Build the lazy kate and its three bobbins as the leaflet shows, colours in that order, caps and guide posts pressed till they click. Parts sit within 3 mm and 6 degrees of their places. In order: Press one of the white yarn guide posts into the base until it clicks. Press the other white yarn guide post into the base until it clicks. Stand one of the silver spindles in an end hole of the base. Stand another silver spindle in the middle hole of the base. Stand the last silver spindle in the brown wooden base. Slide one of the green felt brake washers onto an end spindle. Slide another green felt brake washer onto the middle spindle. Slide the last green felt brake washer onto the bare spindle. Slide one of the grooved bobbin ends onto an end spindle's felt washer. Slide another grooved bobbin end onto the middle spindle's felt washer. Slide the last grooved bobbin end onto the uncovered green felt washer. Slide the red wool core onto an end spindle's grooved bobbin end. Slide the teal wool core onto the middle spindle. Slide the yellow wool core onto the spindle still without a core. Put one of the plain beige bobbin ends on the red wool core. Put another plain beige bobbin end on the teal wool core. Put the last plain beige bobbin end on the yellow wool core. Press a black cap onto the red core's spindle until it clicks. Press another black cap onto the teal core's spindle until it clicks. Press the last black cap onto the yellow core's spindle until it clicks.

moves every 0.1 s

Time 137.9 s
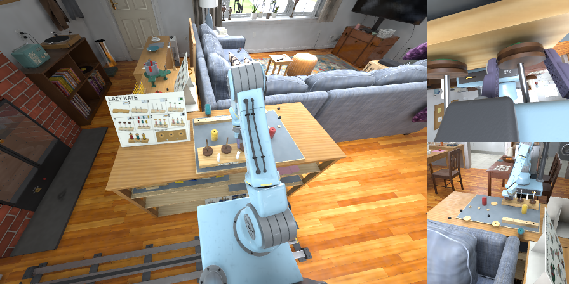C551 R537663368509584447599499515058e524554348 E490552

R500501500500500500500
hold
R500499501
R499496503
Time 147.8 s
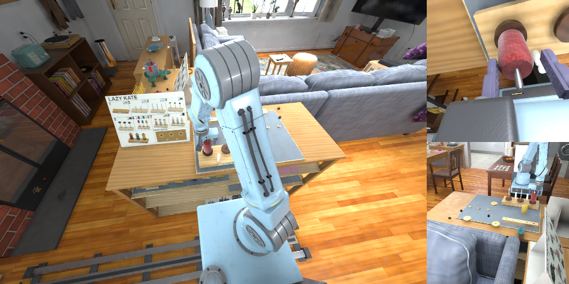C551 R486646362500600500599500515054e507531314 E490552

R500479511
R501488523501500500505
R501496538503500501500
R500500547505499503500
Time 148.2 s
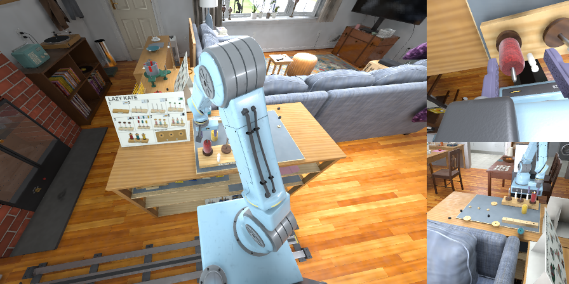C551 R486639372500600502599500515059e508531316 E490552

R500503553506499504500
R500504554506500504500
R500505554507500504500
R500506554507499504500
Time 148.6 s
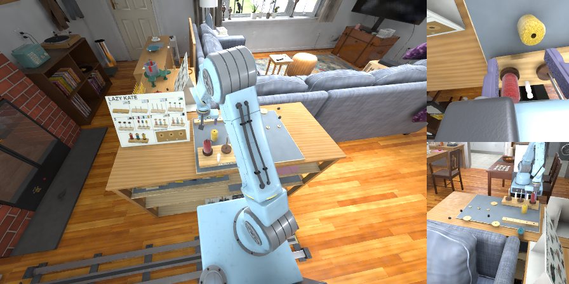C551 R486641394494599511599504516059e509539328 E490552

R500506555507499504500
R500507555507499504500
R500508554507500505500
R500508554507500505500
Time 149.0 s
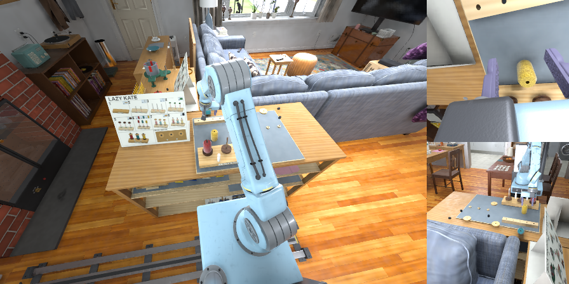C551 R486644418488597520598508518059e511550341 E490552

R499509554507499504500
R499510554507499504500
R499511554507500505500
R499511552507500505500
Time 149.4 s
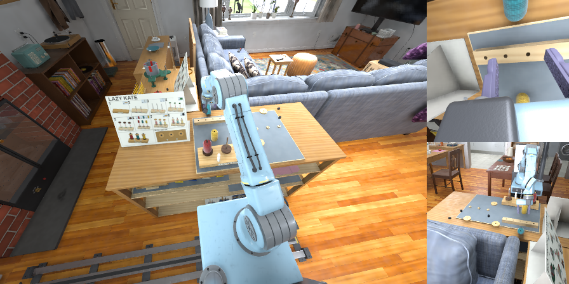C551 R486648441482594529597513520059e514566354 E490552

R498512546505499503500
R498512539504499502500
R498510527
R499507516
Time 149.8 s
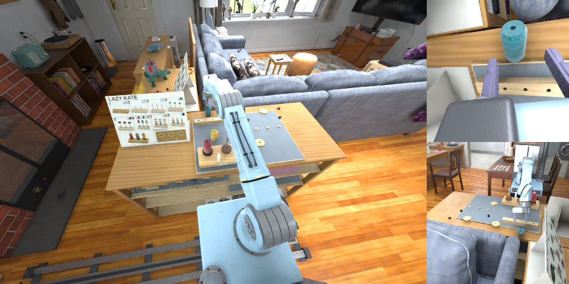C551 R486652458479592534597515522059e515586363 E490552

hold
R499502502
hold
hold
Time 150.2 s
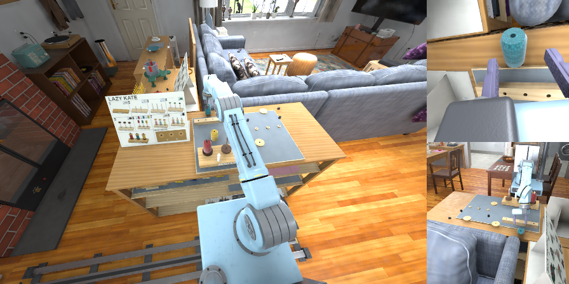C551 R485653460478591534597515522059e515590365 E490552

hold
R500504501
R500511502500501501500
R499521501
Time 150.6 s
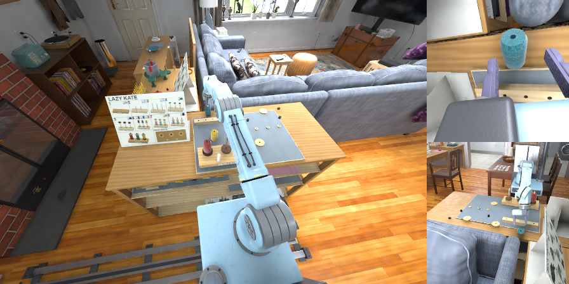C551 R485655460478591534597515521059e515591365 E490552

R497528500
R495530499
R495526500
R497519499
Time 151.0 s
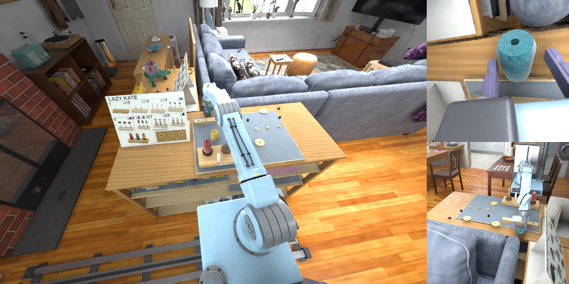C551 R484667460478591534597516521059e514598366 E490552

R499513500
R501507500
R502502501
hold
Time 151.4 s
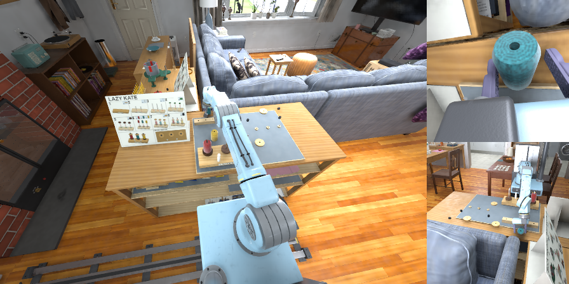C551 R484671460478591534597516521059e514601367 E490552

hold
R500500500500500500475
hold
hold
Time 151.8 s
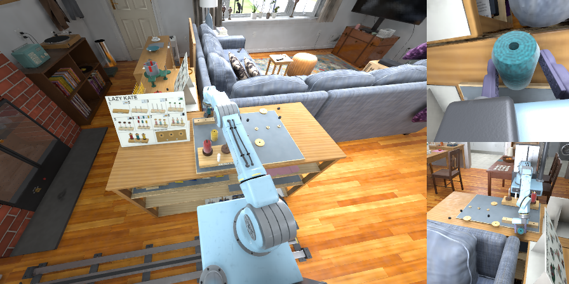C551 R484671460478591534597516521046e514601367 E490552

hold
R500499500
R501495500
R502489500
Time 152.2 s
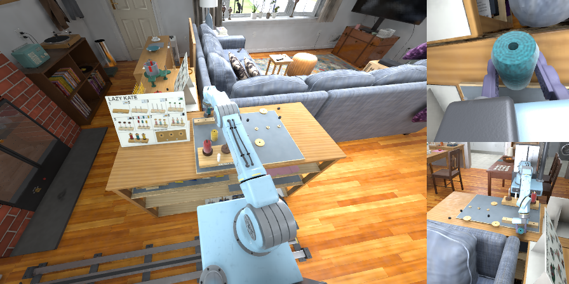C551 R484670460478591534597516521043e515600366 E490552

R503482499
R505478496499500499500
R510482484497500498500
R516490471493500497500
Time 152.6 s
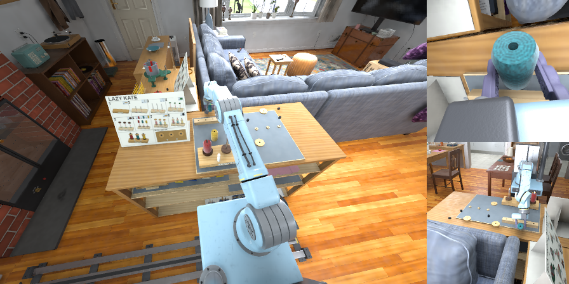C551 R486662457479592533597515521043e516590365 E490552

R521495460488501495500
R524498453485502493500e498465487
R525501449483502493500e497470487
R525503449482501493500
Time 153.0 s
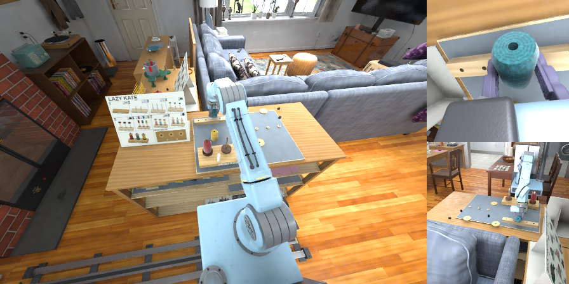C551 R496661438487598514598510516043e516574359 E490552

R526505450482501493500
R525505450482502493500
R525507450482502493500
R525509451483502494500
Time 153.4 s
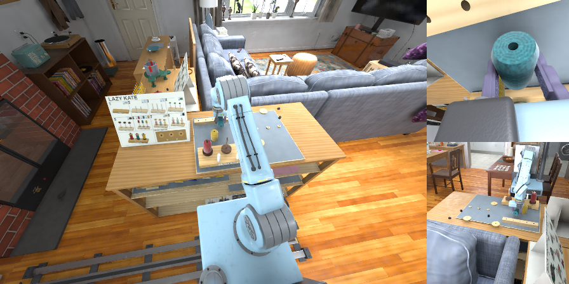C551 R507664416497599489599504511043e517567355 E490552

R522511457485501495500
R518512465488501496500
R512511477
R507508486497500499500
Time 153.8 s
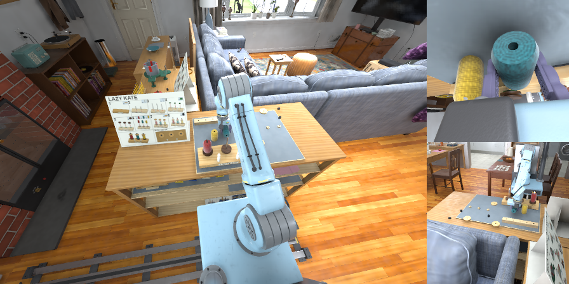C551 R515668401502596473600500509043e518564354 E490552

R503504494
hold
hold
hold
hold
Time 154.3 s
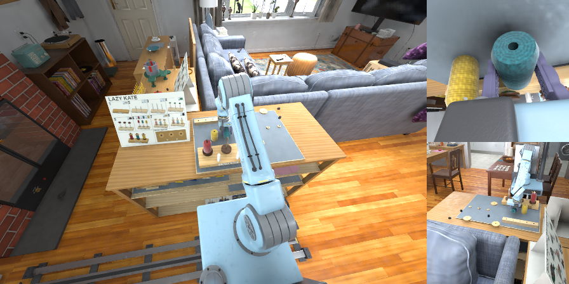C551 R515669399503596472600500509043e518565354 E490552

R500502500
R500504500
R500505500501500500500
R500504500
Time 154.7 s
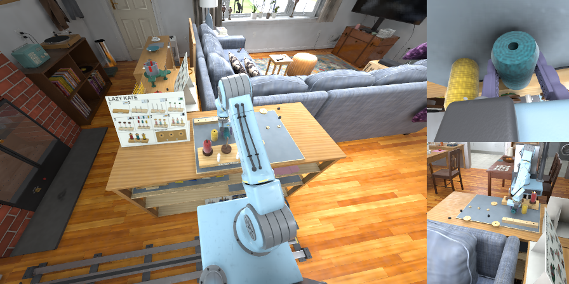C551 R515671399502596473600500509043e518565355 E490552

R500504500
R500504500
R500504500
R500504500
